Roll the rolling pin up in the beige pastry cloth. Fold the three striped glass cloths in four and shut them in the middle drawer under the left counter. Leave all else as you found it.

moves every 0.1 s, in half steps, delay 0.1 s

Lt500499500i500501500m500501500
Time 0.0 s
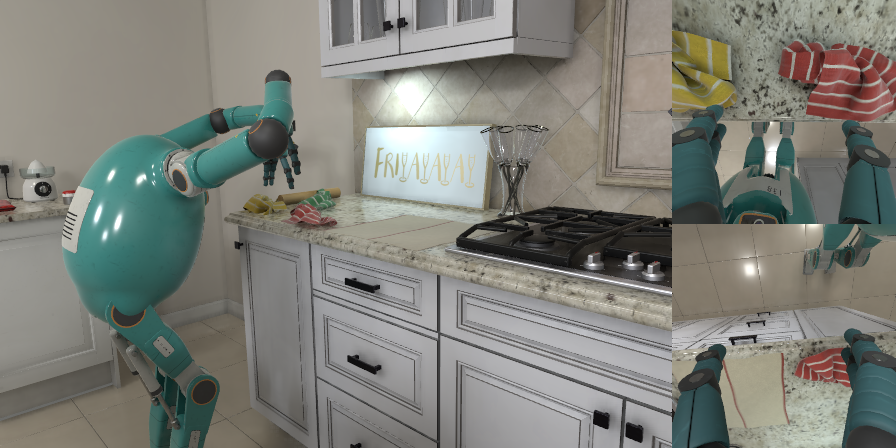C512 R457534638500600499439500580126t500425646i512574647m488574647e457512573 L446555717500600501561501421126t500575645i512426647m488426647e389500766

L499498507t500491500i500509500m500509500
L499496516t500488500i500512500m500512500
L498492530501500497500t500489500i500511500m500511500
L497488547503500496500t500492500i500511500m500511500
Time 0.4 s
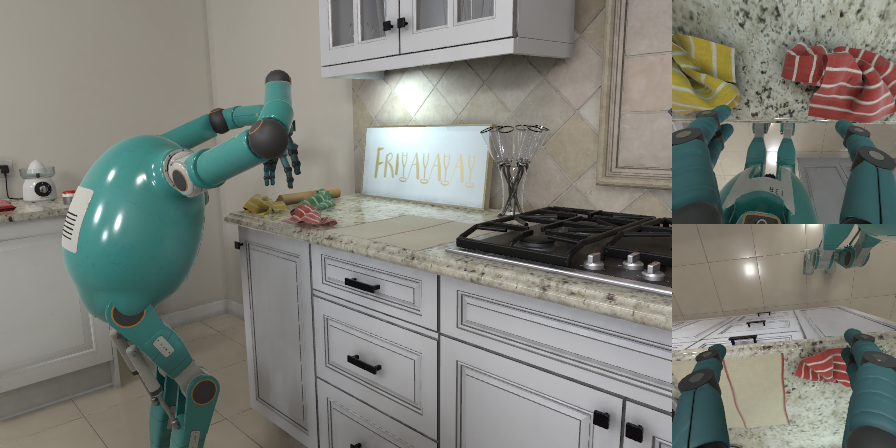C512 R457534638500600499439500580126t500425646i512574647m488574647e457512573 L446554719500600501561501421112t500565646i512436647m488436647e388500767

L497486563504498495500t500493500i500511500m500511500
L499486575504498495500t500494500i500511500m500511500
L500488581503500494500t500494500i500511500m500511500
L503490582505500493500t500494500i500511500m500511500
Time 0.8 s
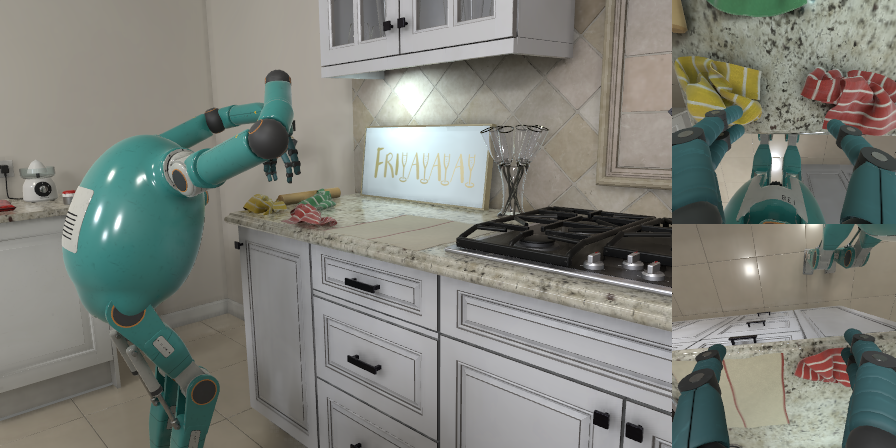C512 R457534638500600500439500580126t500425646i512574647m488574647e457513573 L445551733504600504561501421091t500557646i512448647m488448647e382500773

L505492581506498494500t500493500i500511500m500511500
L505494583504498495500t500492500i500504500m500504500
L506496580503500494500t500491500i500504500m500504500
L507496582505500493500t500491500
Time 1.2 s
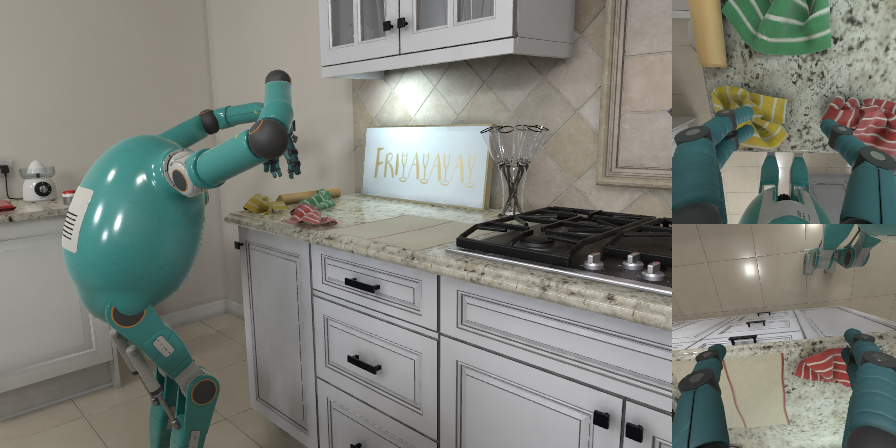C512 R457534638500600500439500580126t500425646i512574647m488574647e457513573 L447550752508599507562500422073t500549646i512458647m488458647e375501780

L509498581505498493500t500500499i500504500m500504500
L512500578506498494500t500491499i500512499m500512499
L513502577506500494500t500497500i500501500m500501500e486502512
L513504577506500494500t500489499i500505499m500505499
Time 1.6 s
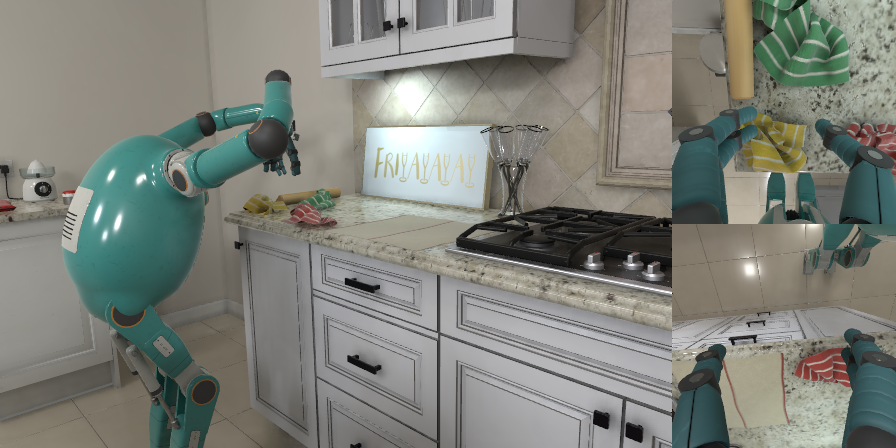C512 R457534638500600500439500580126t500425646i512574647m488574647e457513573 L449549767512599510563500422064t500544645i512463647m488463647e370502785

L515510576504498495500t500501500i500494500m500494500
L518520577503498494500t500502500i500496500m500496500
L519528574503500494500
L520532573506500494500
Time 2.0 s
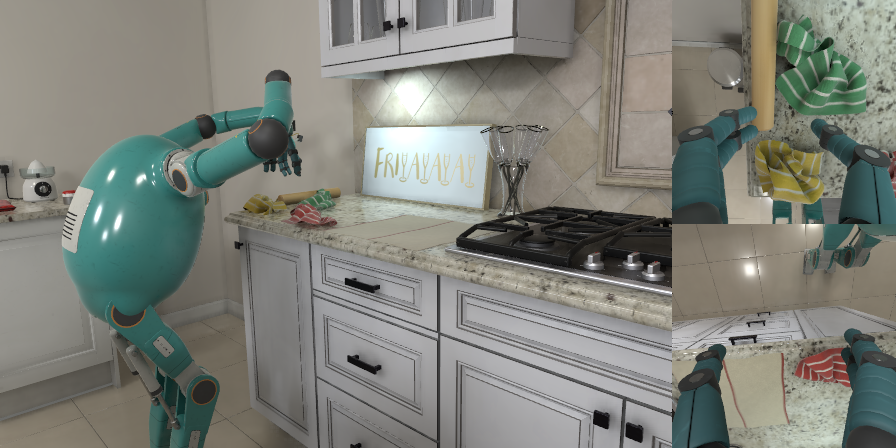C512 R457534638500600499439500580126t500425646i512574647m488574647e457512573 L453553786517598513563499422060t500540645i512462647m488462647e369505786

L520532564
L518530556504498495500
L515524542
L510516528503500496500
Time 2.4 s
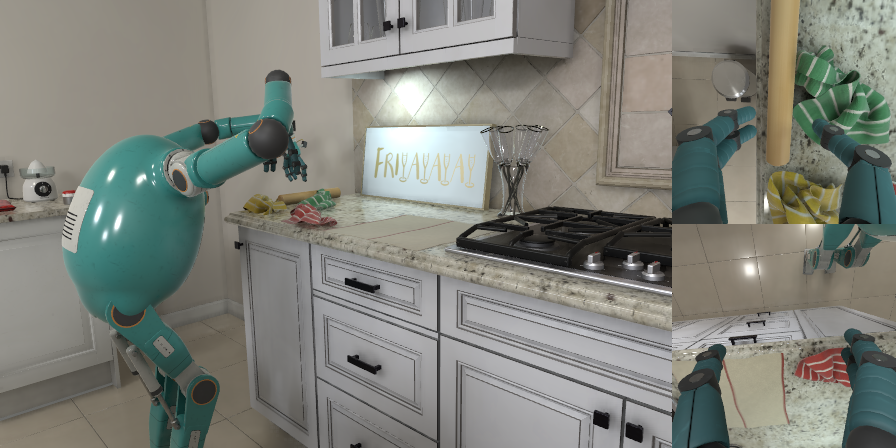C512 R457534638500600499439500580126t500425646i512574647m488574647e457512573 L457559799519597516564500423062t500541645i512461647m488461647e371510787

L507508517
hold
L500500500
hold
hold
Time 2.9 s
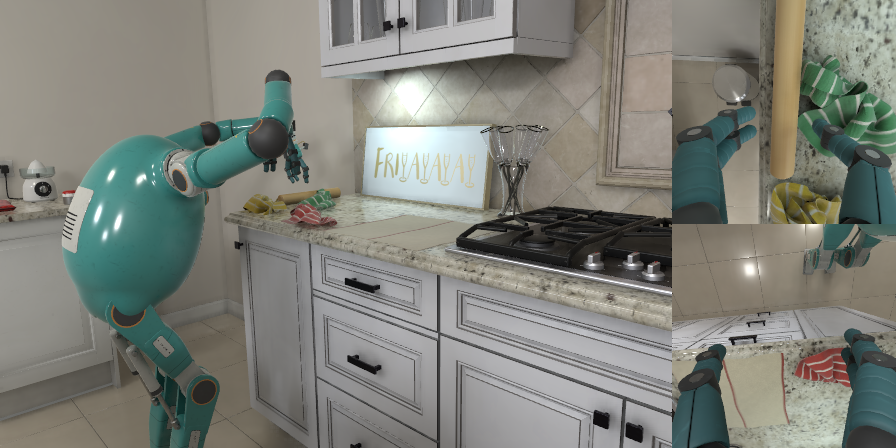C512 R457534638500600499439500580126t500425646i512574647m488574647e457512573 L458561802520597516563500423062t500541645i512461647m488461647e371512787

L501504502
L504512503
L507524505
L510532506
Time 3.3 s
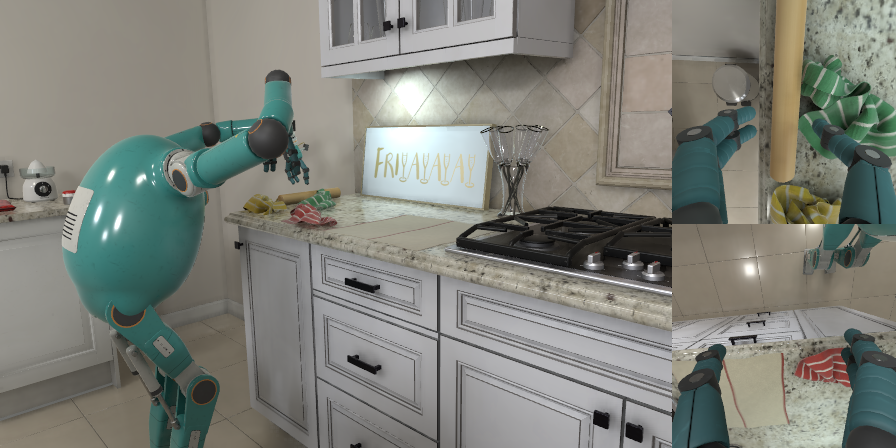C512 R457534638500600499439500580126t500425646i512574647m488574647e457512573 L459562803520597516563500423062t500541645i512461647m488461647e372512787

L511536508
L511536508
L509534509
L509536509
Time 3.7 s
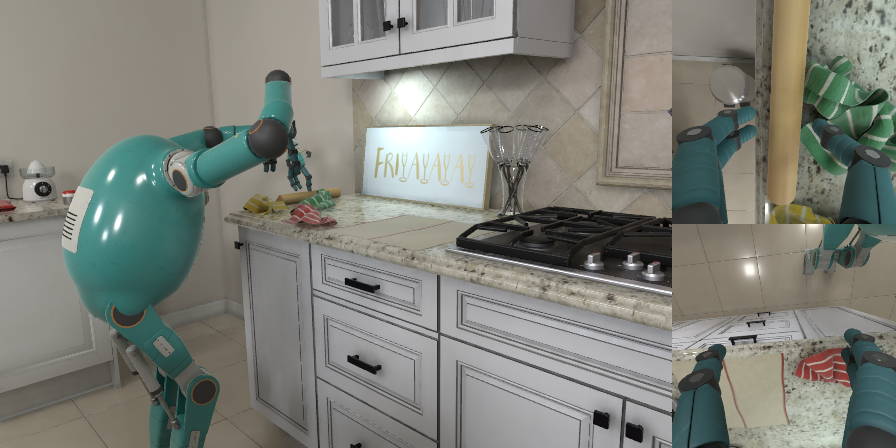C512 R457534638500600499439500580126t500425646i512574647m488574647e457512573 L461570804520597516563500423062t500541645i512461647m488461647e374516787

L511532508
L507526505
L504516503
hold
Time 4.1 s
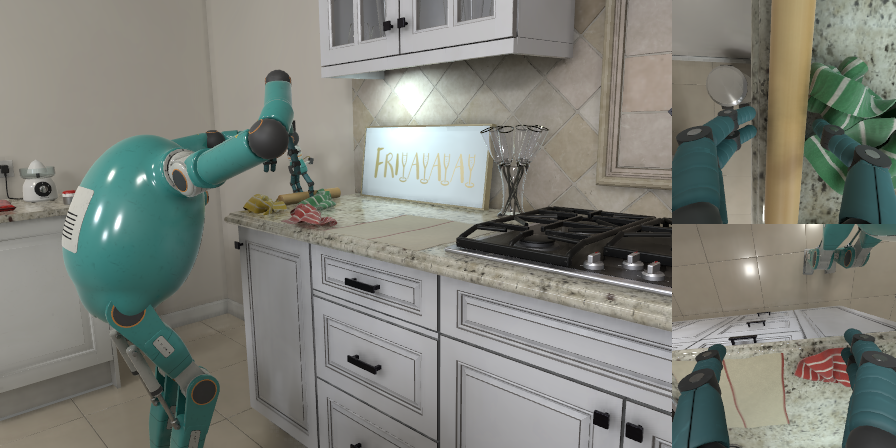C512 R457534638500600499439500580126t500425646i512574647m488574647e457512573 L463576806520597516563500423062t500541645i512461647m488461647e376520786

hold
Lt500499500i500501500m500501500
Lt500491500i500509500m500509500
Lt500488500i500512500m500512500
Lt500488500i500511500m500511500
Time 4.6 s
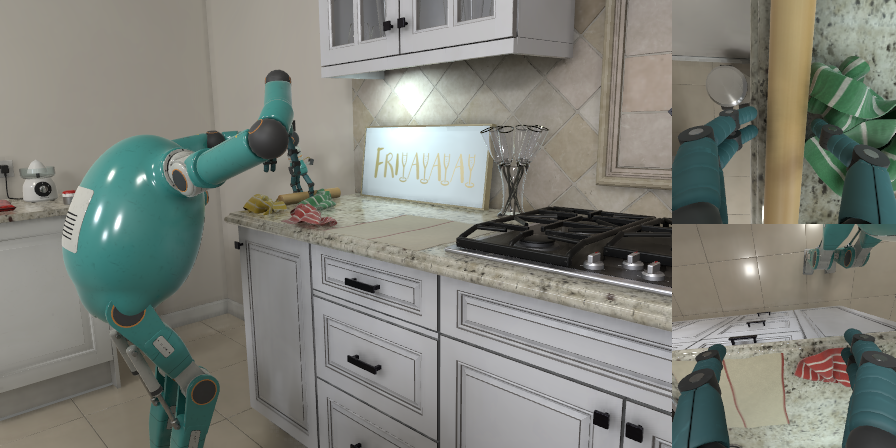C512 R457534638500600499439500580126t500425646i512574647m488574647e457512573 L463577806520597516563500423059t500539646i512463647m488463647e376520786

Lt500492499i500506499m500506499
Lt500485495i500510497m500510497
Lt500480493i500514496m500514496
Lt500482494i500512497
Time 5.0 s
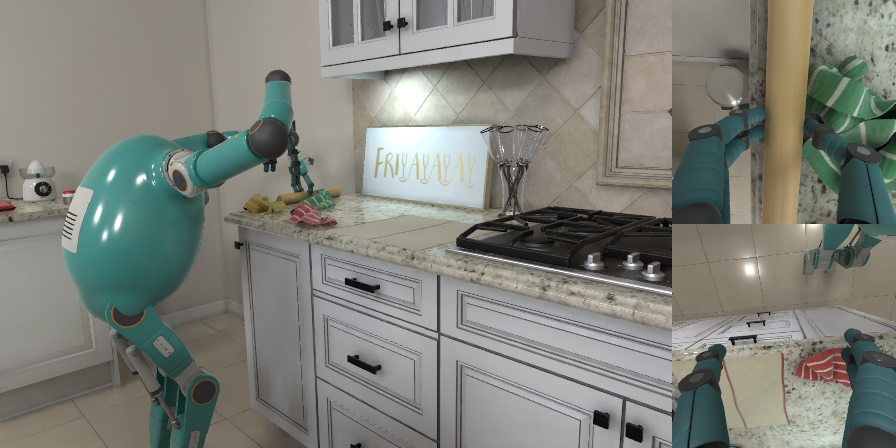C512 R457534638500600499439500580126t500425646i512574647m488574647e457512573 L463577806520597516563500423039t500529645i512473646m488472646e376520786

Lt500481494i500515496m500516496
hold
Lt500482495i500514497
Li500513497m500514497
Lt500483495
Li500512497m500513497
Lt500484496
Lt500485496i500511498m500512497
Li500510498
Lt500485496
Lt500486496m500511497
hold
Li500509498
hold
Lt500487497
hold
L500496500t500479493i500515495m500517495
L500488500t500473490i500519494m500521494
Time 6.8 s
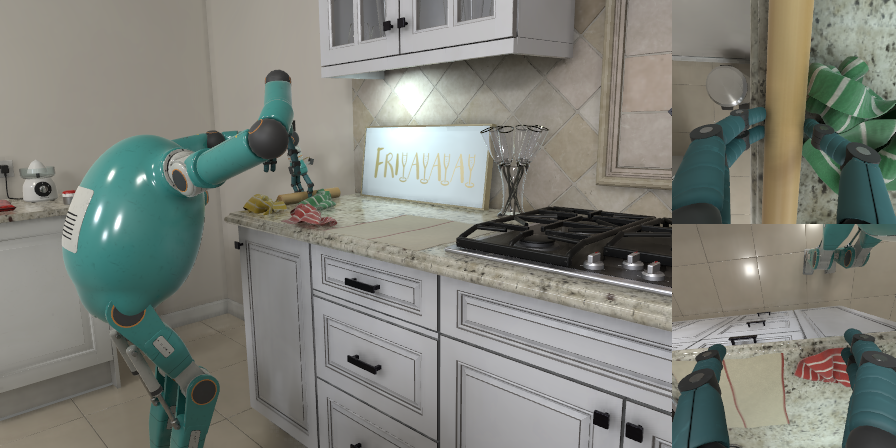C512 R457534638500600499439500580126t500425646i512574647m488574647e457512573 L463577806520597516563500423038t500529645i512474646m488473646e376520786

L500476500t500472489i500520493m500522493
L500464500t500474490i500520494
L496462497t500482494i500513497m500520494
L496458497t500499501i500500501m500506499
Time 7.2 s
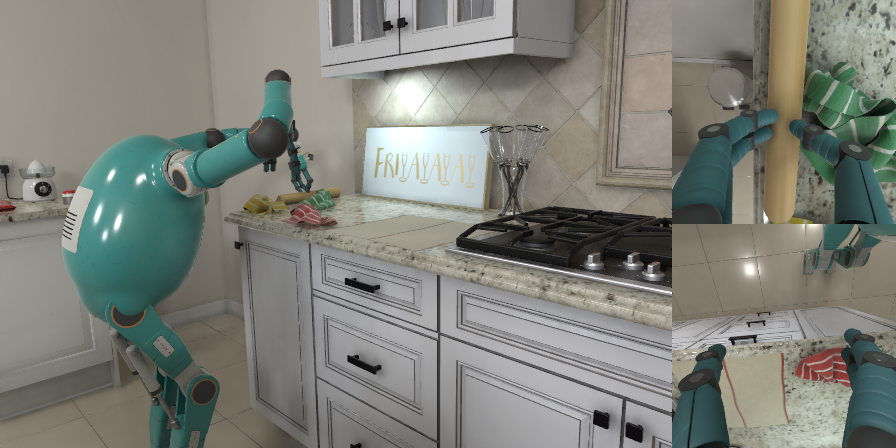C512 R457534638500600500439500580126t500425646i512574647m488574647e457512573 L463572806521596516563499423015t500515641i512486643m488480645e376518785

L494450497t500521509i500484506m500484506
L493452495500502500500m500483506
L492460489500510500500
L489470483500522500500
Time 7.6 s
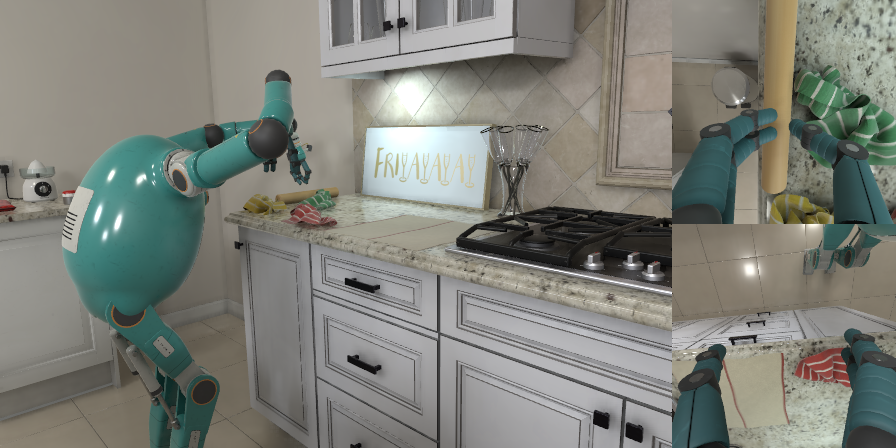C512 R457534638500600499439500580126t500425646i512574647m488574647e457512573 L462562805521597516563500422020t500518644i512481645m488482645e375513785

L489476474500530500500
L488478465500530500500
L488482456500530500500
L487484450500532500500e481484508
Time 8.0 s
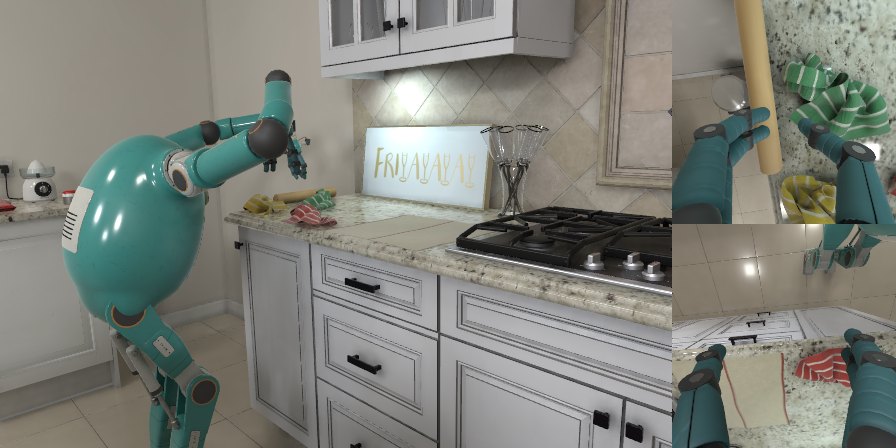C512 R457534638500600499439500580126t500425646i512574647m488574647e457512573 L459556799523596512547500412031t500525645i512477647m488476647e371511787

L488486447500532500500
L489486445500530500500
L491492444499530503500
L489492445498530501500
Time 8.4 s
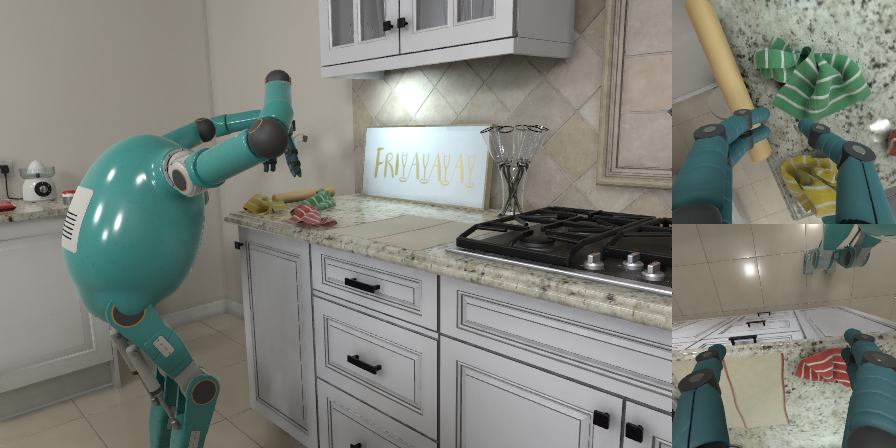C512 R457534638500600499439500580126t500425646i512574647m488574647e456512572 L457553788526596507525500403031t500525645i512477647m488476647e367508789

L490496447500530500500
L490500451500532500500
L492500455498532501500
L493500456498530501500
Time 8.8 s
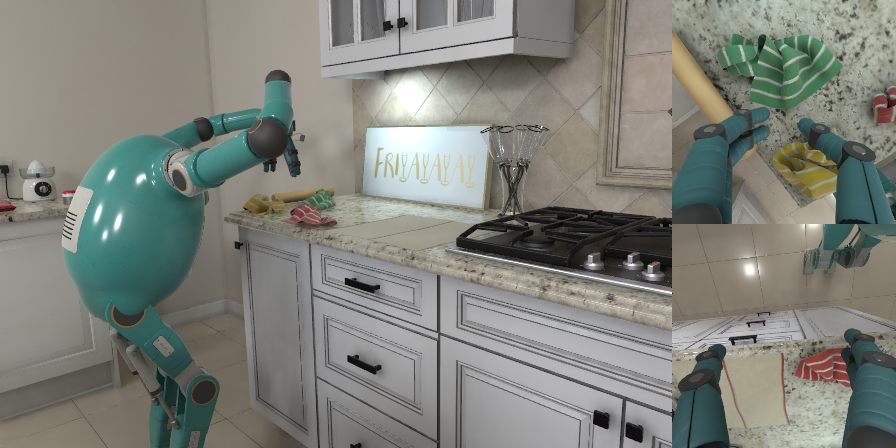C512 R457534638500600499439500580126t500425646i512574647m488574647e456512572 L455552777526597502504501400031t500525645i512477647m488476647e366508789

L494500454500530500500
L493500452500530500500
L492502455500530500500
L492502455500532500500
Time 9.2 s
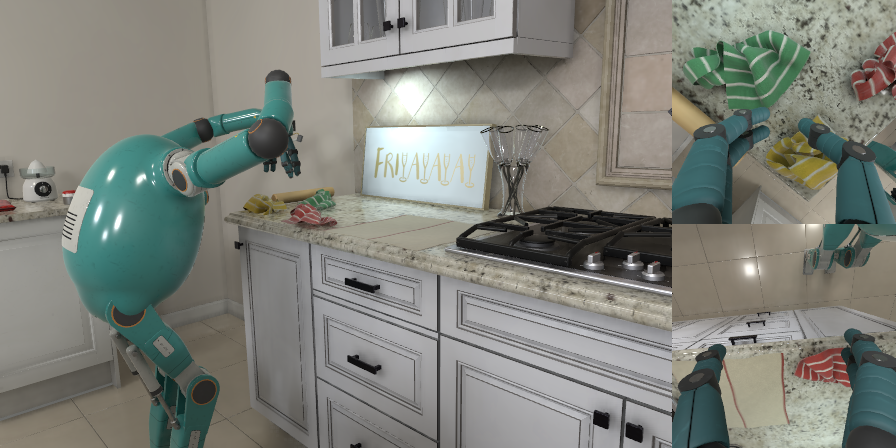C512 R457534638500600499439500580126t500425646i512574647m488574647e457512573 L453552766525597495478500402031t500525645i512477647m488476647e366508789

L494502454498532501500
L494502454498530501500
L494504454500530500500
L495504453500530500500
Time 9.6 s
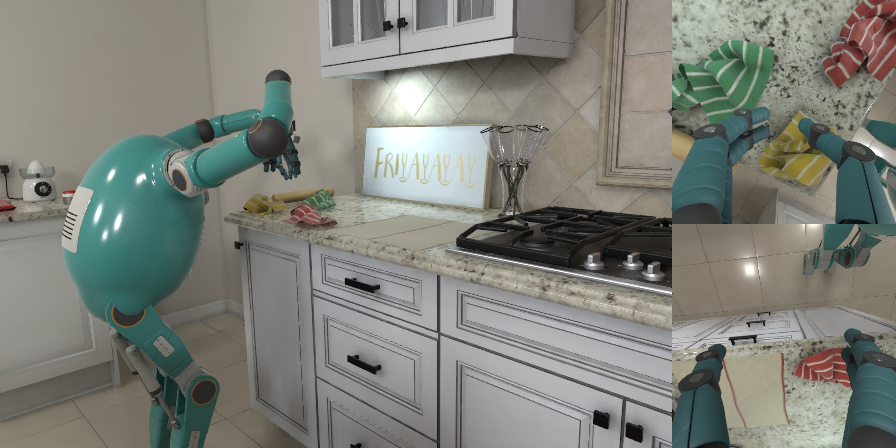C512 R457534638500600499439500580126t500425646i512574647m488574647e456512572 L451552756523597488456500410031t500525645i512477647m488476647e368509789

L496504454500530500500
L495504457500530500500e511496492
L496504459500526500500e513496491
L496504463500522500500
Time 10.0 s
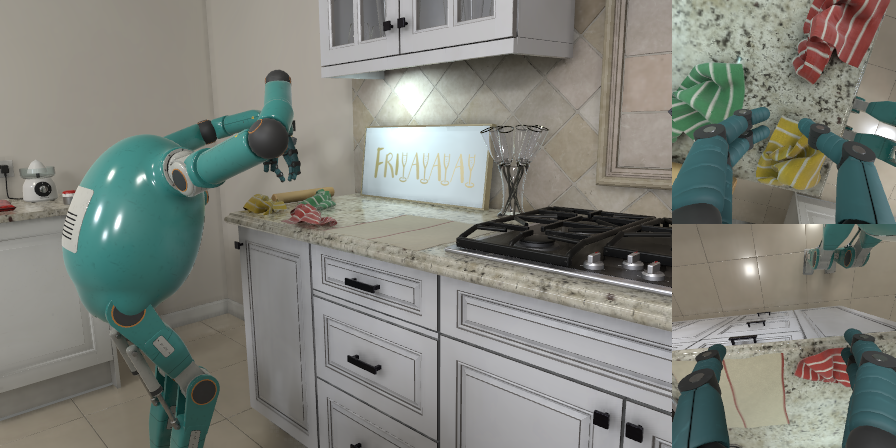C512 R457534638500600499439500580126t500425646i512574647m488574647e457512573 L450553746520597484437500423031t500525645i512477647m488476647e371510787

L498504470500520500500
L499504476500516500500
L499504480498512501500
L500502487498510501500
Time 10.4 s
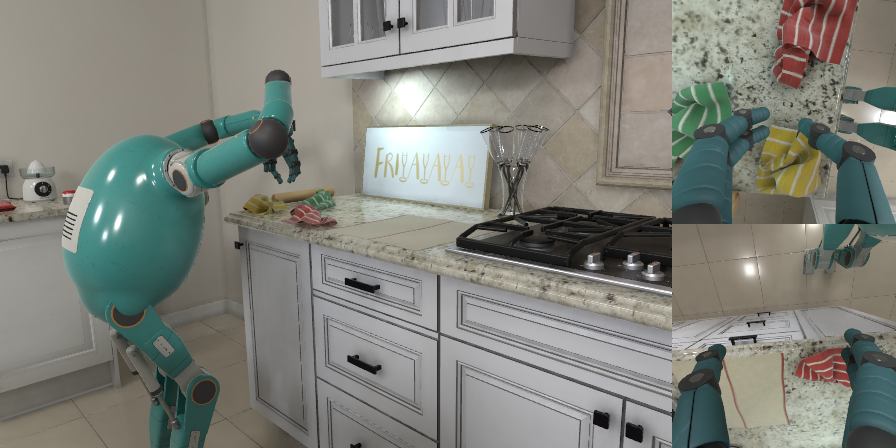C512 R457534638500600499439500580126t500425646i512574647m488574647e457512573 L449554739517597481426500433031t500525645i512477647m488476647e373510785

L501502493
hold
hold
L498500501t500501500i500499500m500499500
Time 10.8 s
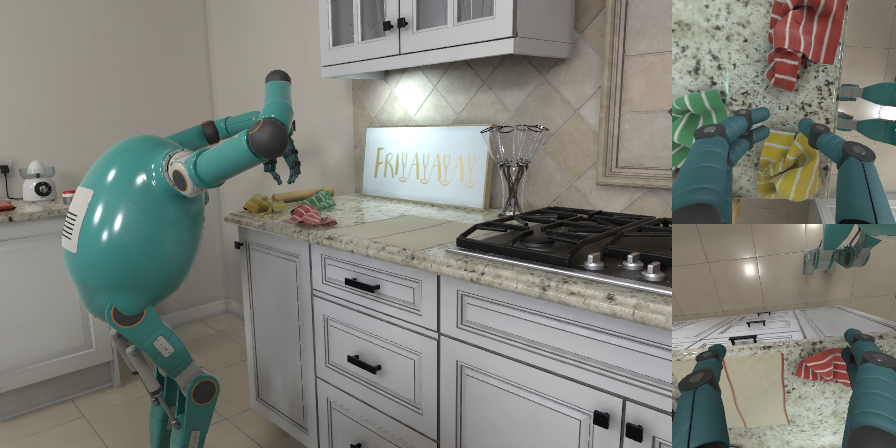C512 R457534638500600499439500580126t500425646i512574647m488574647e457512573 L449554737516597480423500437031t500525645i512477647m488476647e374511785

L498500505500496500500t500509500i500491500m500491500
L498500513500492500500t500518500i500482500m500482500
L498500522500488500500t500519500i500481500m500481500
L498500530500484500500t500513500
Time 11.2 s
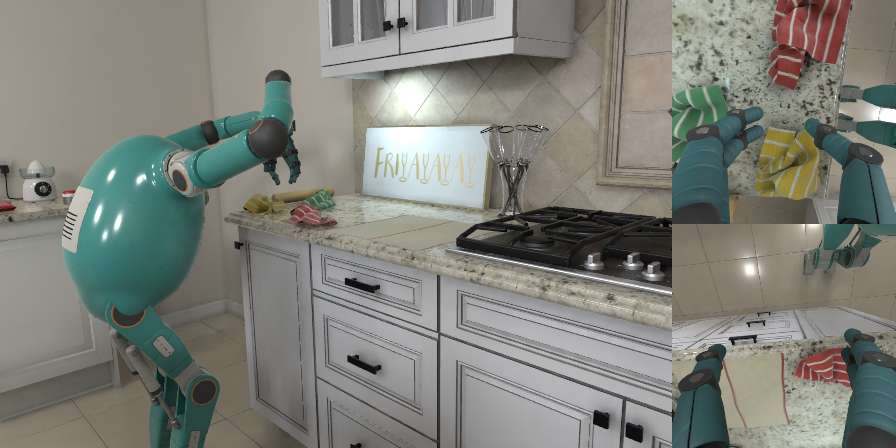C512 R457534638500600499439500580126t500425646i512574647m488574647e457512573 L449554738517597480425500434053t500536646i512466647m488466647e374511785

L498500539500478500500
L497500547500472500500
L497500554500470500500
L499500557500468500500
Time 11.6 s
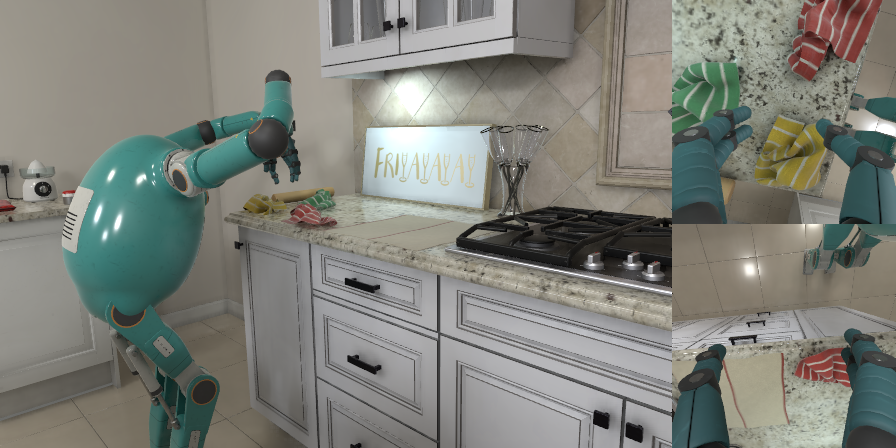C512 R457534638500600500439500580126t500425646i512574647m488574647e457512573 L448554748520597484438499421071t500545646i512456647m488456647e369510788

L500500559500466500500
L499500557500466500500
L500500556502466499500
L501500558502466499500
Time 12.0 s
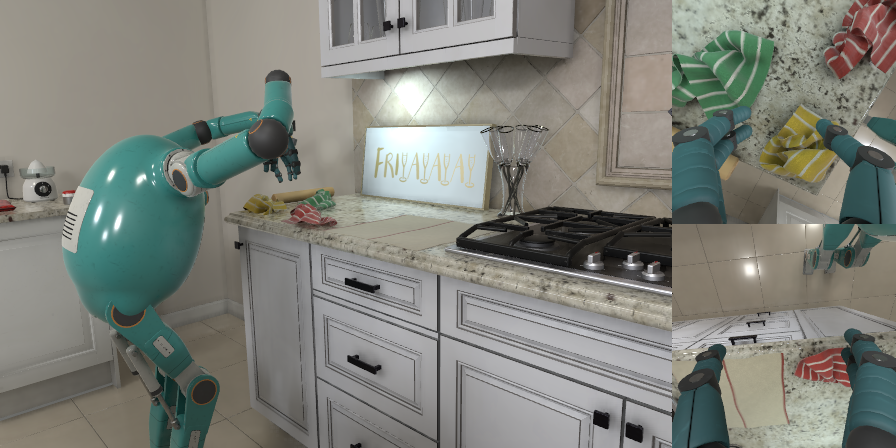C512 R457534638500600500439500580126t500425646i512574647m488574647e457512573 L448554760524597489460500408071t500545646i512456647m488456647e364510791

L503500557500466500500
L503500557500468500500
L505500556501468502500
L505500556501466502500e497494499
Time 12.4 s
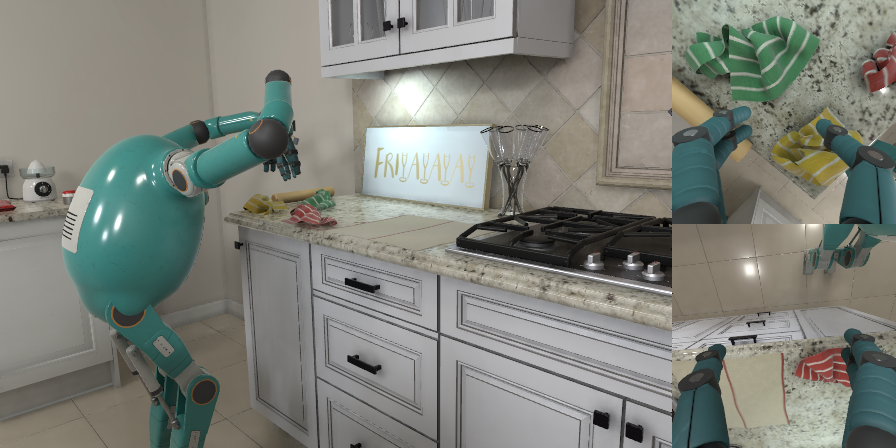C512 R457534638500600500439500580126t500425646i512574647m488574647e457512573 L449554772526596495482500402071t500545646i512456647m488456647e361510792

L507500555500466500500e497494499
L507500555500466500500e499494498
L507502555500466500500
L509502556502468499500
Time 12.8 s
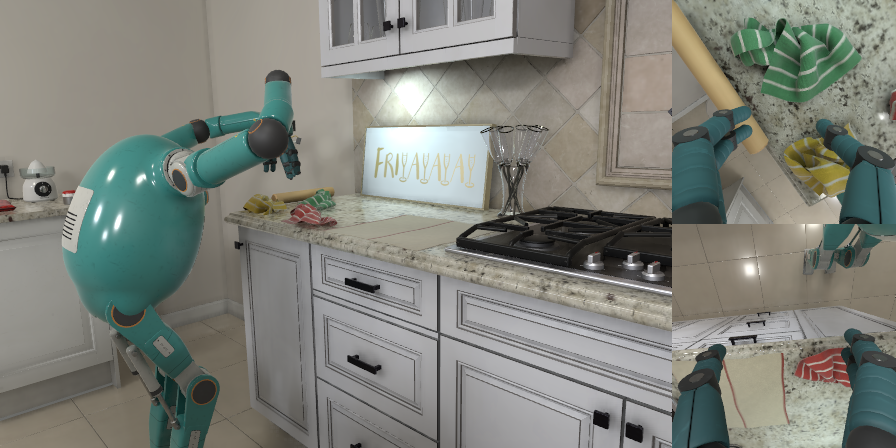C512 R457534638500600499439500580126t500425646i512574647m488574647e457512573 L450554784525597501507499400071t500545646i512456647m488456647e361509792

L511506555502468499500
L511512555500466500500
L512518557500466500500
L514520556502468499500
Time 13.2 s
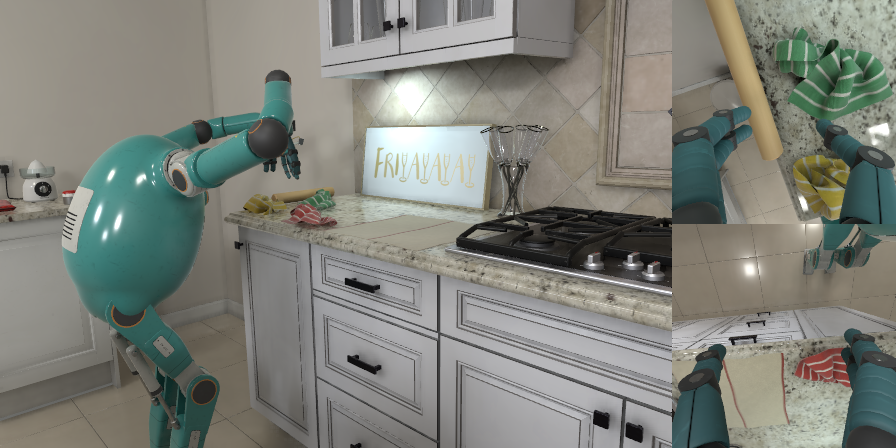C512 R457534638500600499439500580126t500425646i512574647m488574647e457512573 L453556798524597509535500407071t500545646i512456647m488456647e363510791

L514522552502470499500
L512522548500470500500
L513518541500474500500
L511514533502482499500
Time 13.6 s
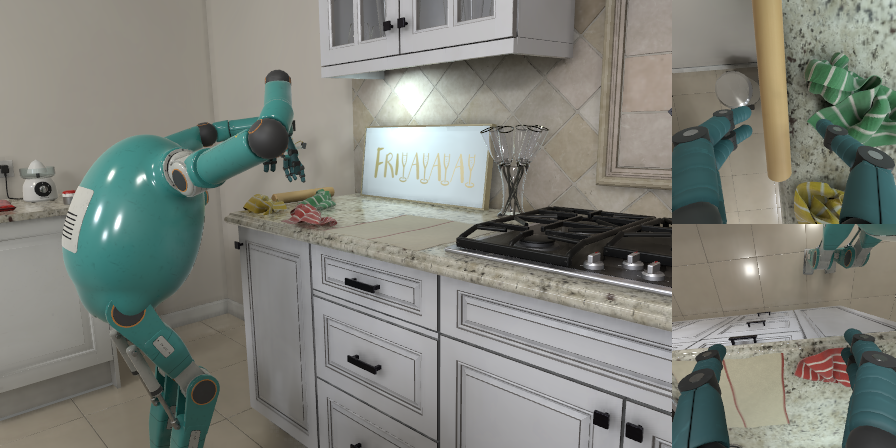C512 R457534638500600499439500580126t500425646i512574647m488574647e457512573 L456561809521597514556499417071t500545646i512456647m488456647e368513789

L508510523502486499500
L504506516500490500500
L502502508
hold
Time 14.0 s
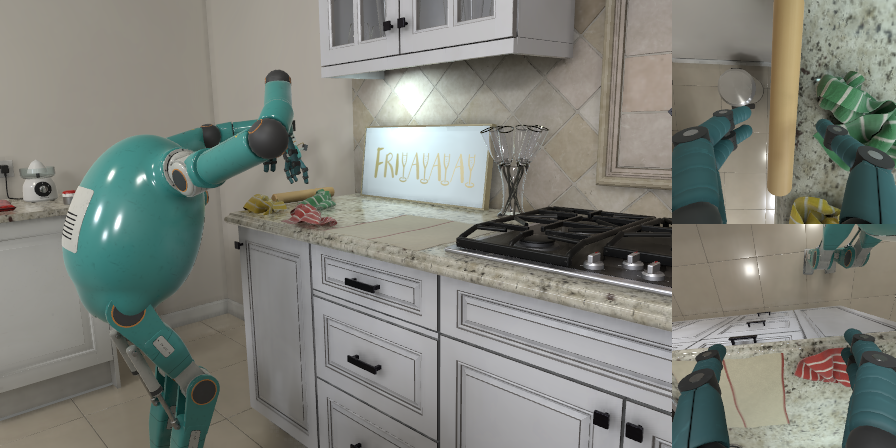C512 R457534638500600499439500580126t500425646i512574647m488574647e457512573 L457563814520597516563500423071t500545646i512456647m488456647e372514787

hold
hold
L501506502
L504514503
L506526503
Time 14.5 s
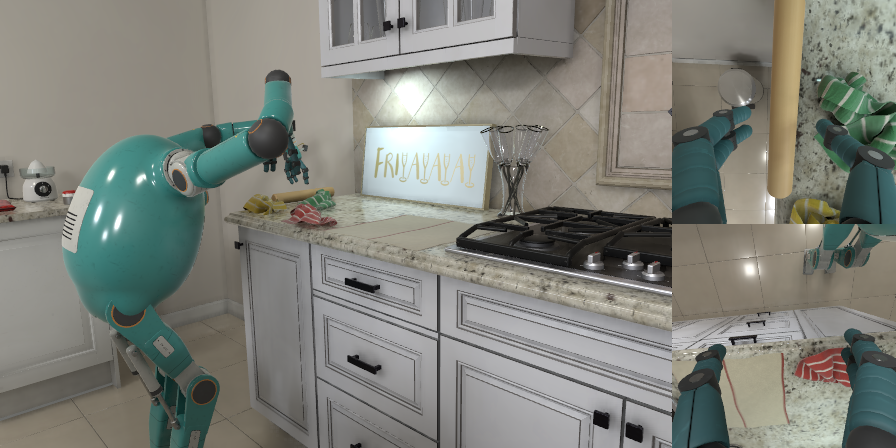C512 R457534638500600499439500580126t500425646i512574647m488574647e457512573 L457563814520597516563500423071t500545646i512456647m488456647e372514787

L507532505
L507536505
L507534505
L507534505
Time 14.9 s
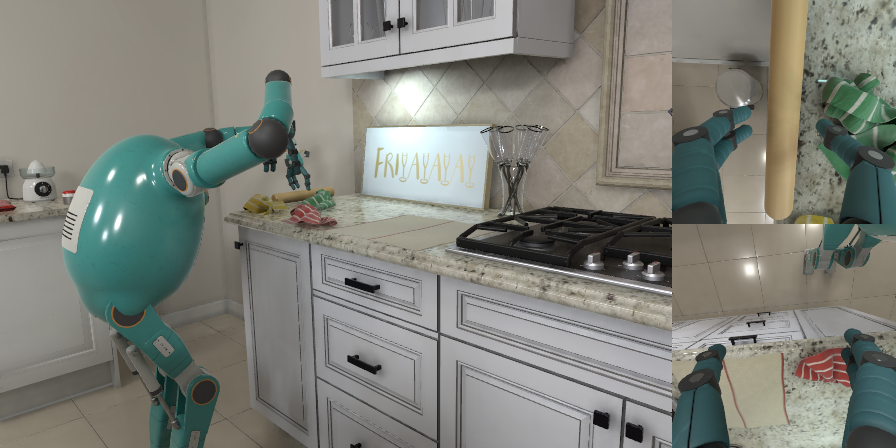C512 R457534638500600499439500580126t500425646i512574647m488574647e457512573 L459571815520597516563500423071t500545646i512456647m488456647e374518787

L508534507
L508534507
L507534505
L506528503
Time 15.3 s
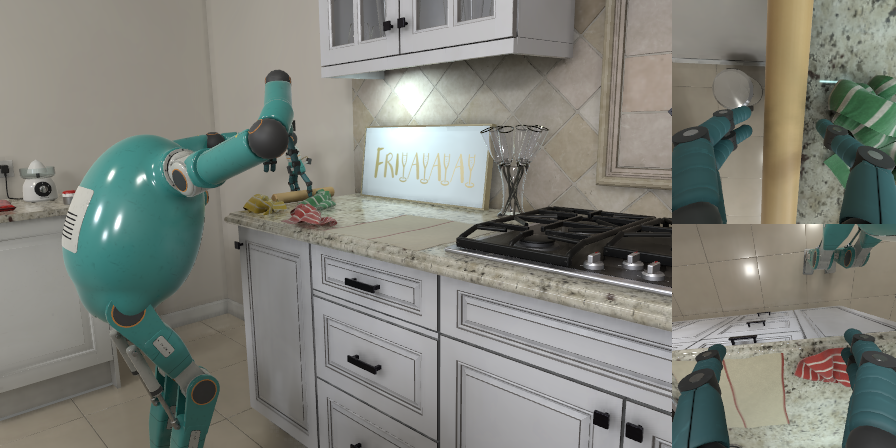C512 R457534638500600499439500580126t500425646i512574647m488574647e457512573 L460577816520597516563500422071t500545646i512456647m488456647e376522786

L504518503
L501508502
hold
hold
hold
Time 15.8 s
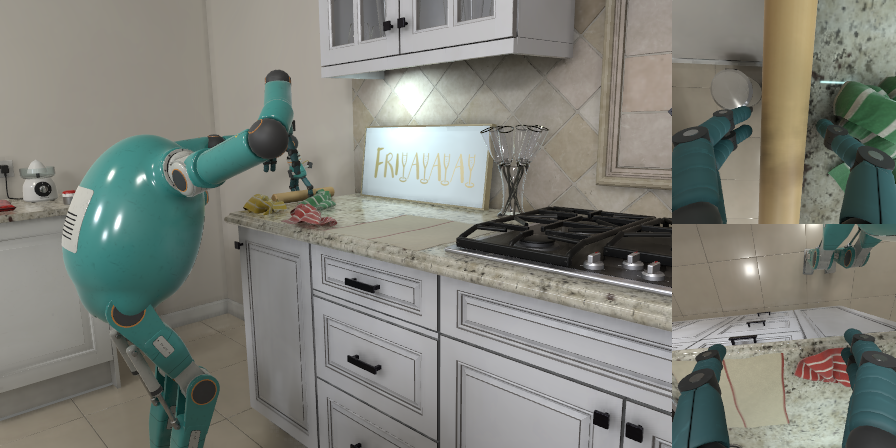C512 R457534638500600500439500580126t500425646i512574647m488574647e457512573 L461581817520597516563499422072t500545646i512456647m488456647e377524786

hold
L500500500t500495500i500505500m500505500
hold
Li500505500m500505500
Lt500495500i500505500m500505500
Lt500495500i500505500m500505500
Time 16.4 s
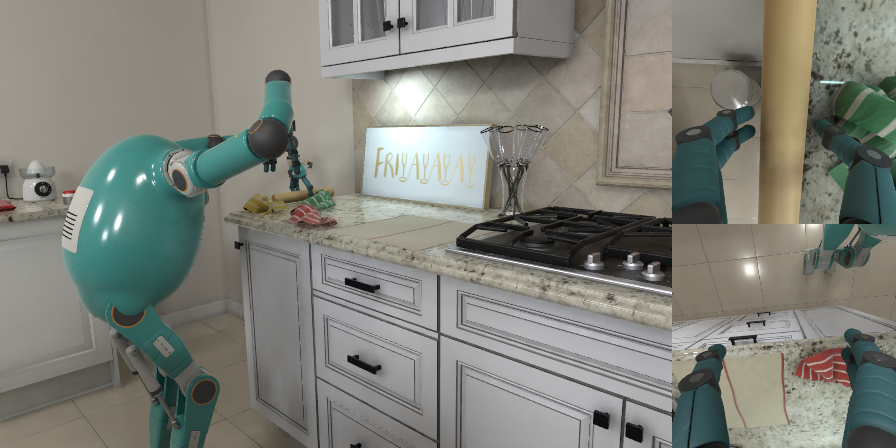C512 R457534638500600499439500580126t500425646i512574647m488574647e457512573 L461581817520597516563499422064t500542646i512460647m488460647e377524786

Lt500495500i500505500m500505500
Lt500495500i500505500m500505500
L500500500t500495500i500505500m500505500
Lt500495500i500505500m500505500
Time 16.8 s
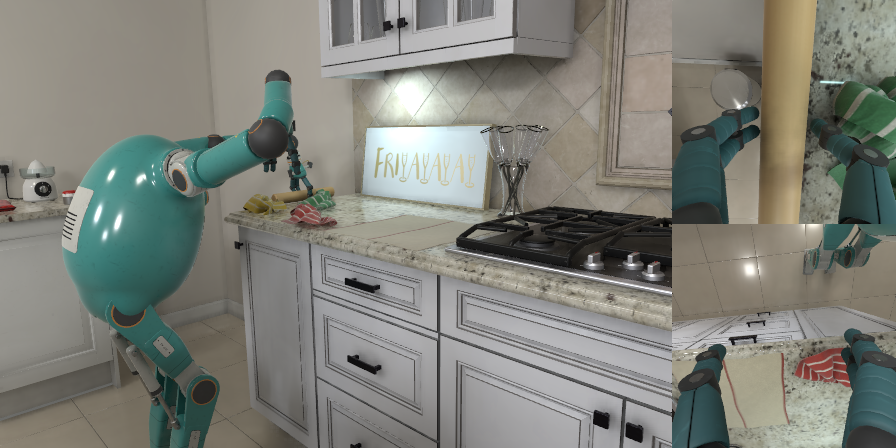C512 R457534638500600499439500580126t500425646i512574647m488574647e457512573 L461581817520597516563499422055t500538646i512466647m488465647e377524786

Lt500495500i500505500m500505500
Lt500495500i500505500m500505500
Lt500495500i500505500m500505500
Lt500495500i500505500m500505500
